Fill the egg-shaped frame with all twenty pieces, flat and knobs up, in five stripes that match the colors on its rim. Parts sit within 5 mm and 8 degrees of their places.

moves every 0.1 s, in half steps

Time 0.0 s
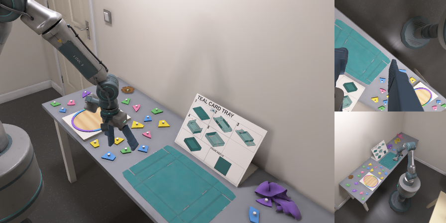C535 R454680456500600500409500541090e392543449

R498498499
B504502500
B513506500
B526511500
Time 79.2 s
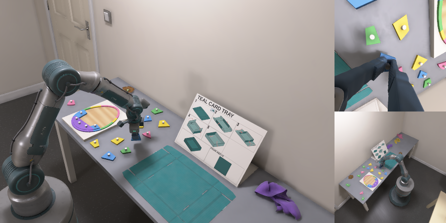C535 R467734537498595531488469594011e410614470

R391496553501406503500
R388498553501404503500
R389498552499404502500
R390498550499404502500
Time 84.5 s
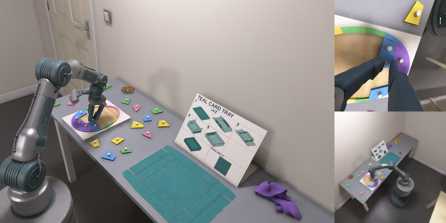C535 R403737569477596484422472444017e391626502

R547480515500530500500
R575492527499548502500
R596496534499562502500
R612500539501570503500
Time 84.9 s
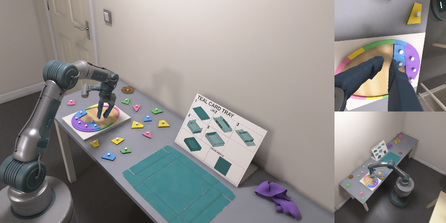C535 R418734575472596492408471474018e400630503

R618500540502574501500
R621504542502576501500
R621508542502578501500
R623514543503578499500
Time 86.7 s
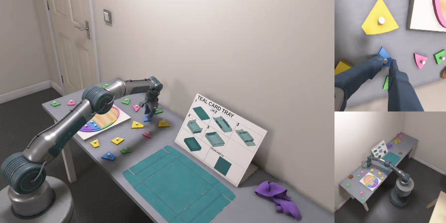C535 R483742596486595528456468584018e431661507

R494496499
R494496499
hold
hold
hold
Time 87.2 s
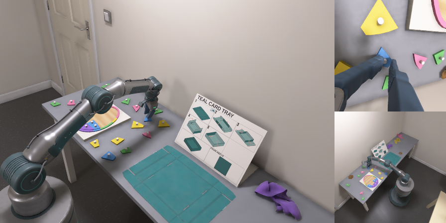C535 R483742596486595528456468584018e430660507

R497510498
R497522498
R498524499
R498516499
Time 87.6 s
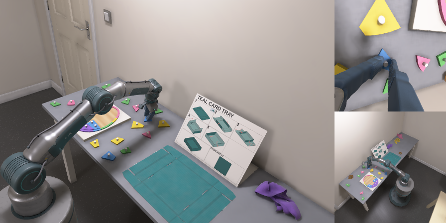C535 R483746596486595528456468584018e431662507

R498510496
hold
R498498499
R498498499500502500490
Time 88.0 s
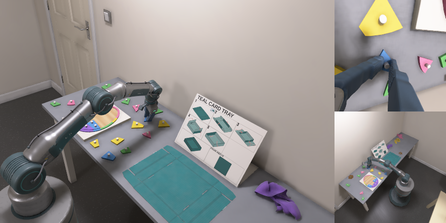C535 R483747596486595528456468584018e431662507

hold
hold
hold
hold
hold
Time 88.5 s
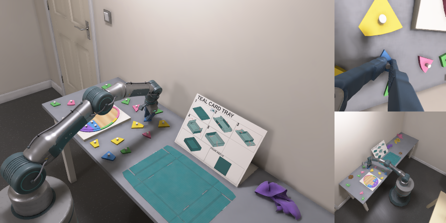C535 R483747596486595528457468585011e431662507

R498482499502500501490
R496466500
R494454499
R488450497498502499500
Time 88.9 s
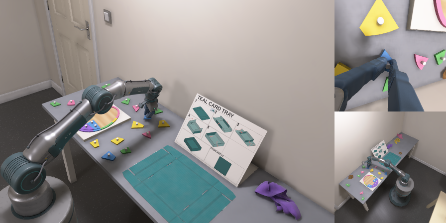C535 R483742596486595529457468584010e430660507

R471454495498508499500
R446460490500516500500
R415472483500526500500
R390484478498534499500
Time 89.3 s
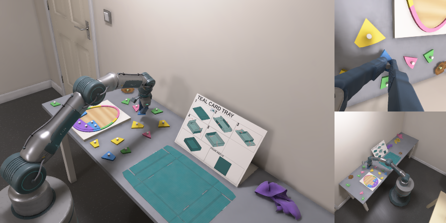C535 R472734594489595531468468589010e422644503

R372494477497538498500
R368496477498540499500
R367498474497542501500
R367498474497542501500
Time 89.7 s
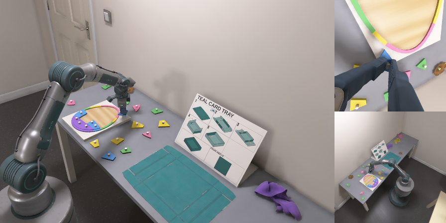C535 R444734590500595532496468595010e403626497

R367498474497542501500
R367496474497542501500
R370496474499542502500
R374498474499540502500
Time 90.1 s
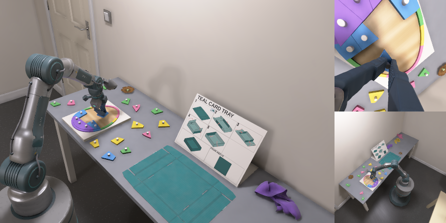C535 R415734585509595530526469591010e386617492

R395504479498534503500
R419506484498526503500
R451506488499516502500
R476504493499508502500
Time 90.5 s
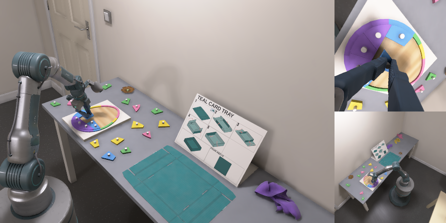C535 R397735582514595527543470585010e377615490

hold
R499498497
hold
hold
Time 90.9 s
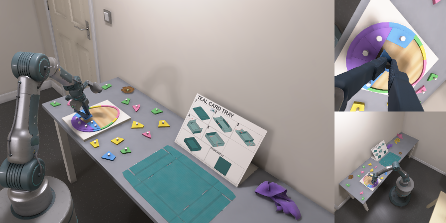C535 R396736582514596526545470584010e377615491

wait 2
R503498499
R504498498
R504498498
hold
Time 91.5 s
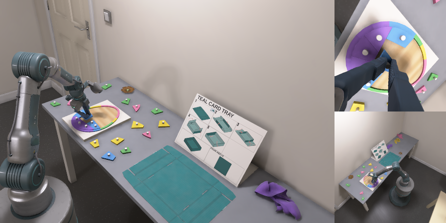C535 R397736582514596526545470584010e377615491

hold
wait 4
R501506498500498500500
R501514498500496500500
R501518498
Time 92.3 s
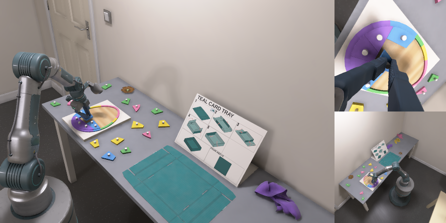C535 R397738582513596526543471585010e377616492

R499516497
R499516497
R500512496
R500508493
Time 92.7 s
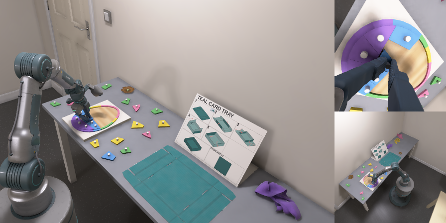C535 R397741582513596526543471585010e378617494

R500502488
R501500491
R502500497
hold
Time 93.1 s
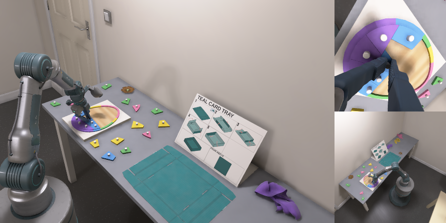C535 R397742581513596526543471585010e378617493

hold
hold
R501498498500500500510
R501498498500500500505
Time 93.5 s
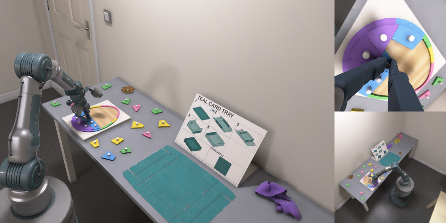C535 R397743581513596526543471585017e378617494

hold
R499498497
hold
R499498497500500500492
hold
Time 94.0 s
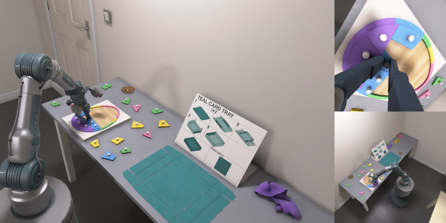C535 R397742581513596526543471585012e378617493

hold
R499498497500500500503
hold
hold
hold
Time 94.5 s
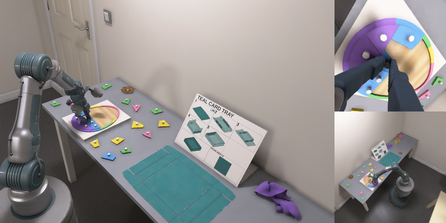C535 R397742581513596526543471585015e378617493

hold
hold
R501486498
R501474498
R502464497502498501500
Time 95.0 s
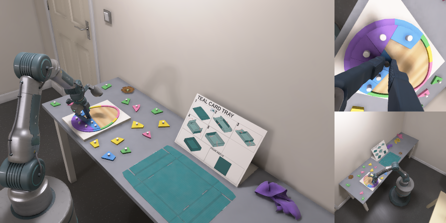C535 R397740581513596526543471585015e377616492

R504464493500494500503
R513472477500484500500
R523482460500472500500
R535490439502458501500
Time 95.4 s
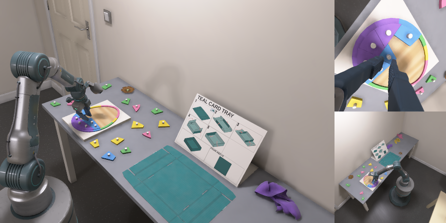C535 R399735576510596527533471590018e379612486

R543494425502446501500
R548496417500440500500
R546496416500438500500
R547498414500438500500
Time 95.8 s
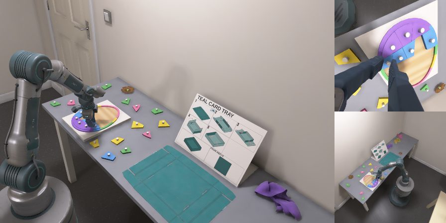C535 R409734559498595530493470595018e384608475

R550502409500434500500
R551506403500430500500
R554512397500426500500
R556518394500424500500
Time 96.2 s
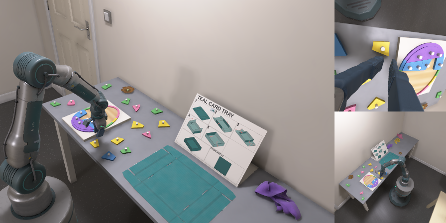C535 R420735538483595526447469579018e391607467

R557522392500424500500
R555524396500428500500
R549520411498438499500
R538516430498452499500
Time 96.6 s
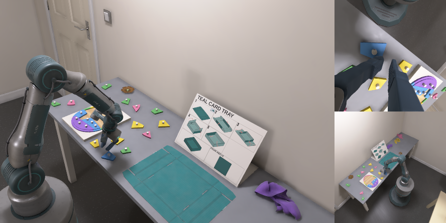C535 R432740517472595516415468542018e401609465

R523510456496470500500
R510504478496484500500
R502500492497492498500
hold
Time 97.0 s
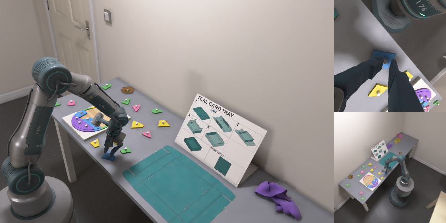C535 R435742511470595511410468529018e405610464

hold
hold
hold
R496498500
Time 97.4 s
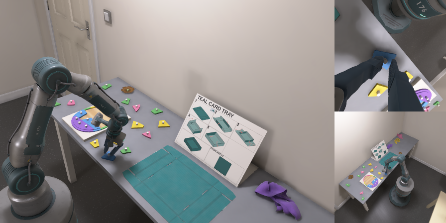C535 R435742511470595510410469529018e405610465

hold
hold
hold
R498512499
R498524499
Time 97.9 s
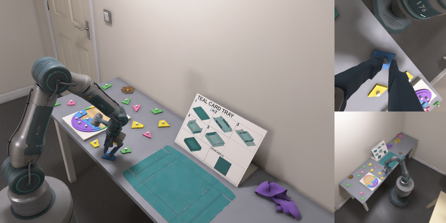C535 R435743511471595510410469529018e405610465

R498524499
R497516498
R497510498
R498504499
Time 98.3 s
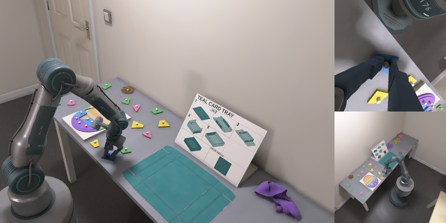C535 R435748511470595510410469529018e408612467

hold
R498500499500500500490
hold
hold
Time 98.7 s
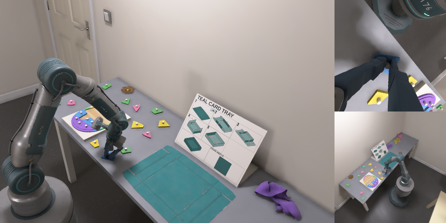C535 R435748511470595510410469529011e408612467

hold
hold
hold
R498482499
R497466501
